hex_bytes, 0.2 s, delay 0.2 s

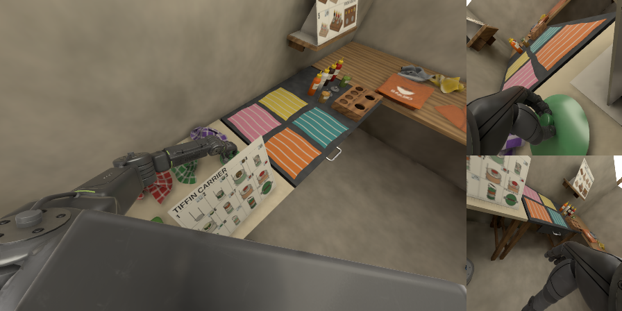R 395 552 -131, 0 100 0, 17 0 98, 81, tips 13 -10 103, 18 89 104, 3 90 105, -11 90 102, -24 88 86. L -12 709 441, 0 100 0, -73 0 -69, 16, tips 13 -23 104, 20 -51 105, 6 -53 105, -8 -34 49, -18 -33 44. Base. Head 10 58. Camera 1539, 0 85 53, 100 0 0

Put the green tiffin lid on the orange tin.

8008008008008008000008008008008008008008008008008008008008008008007A984E6C5800800800FCA800800800800800800800800800800800800800800800800800800800800
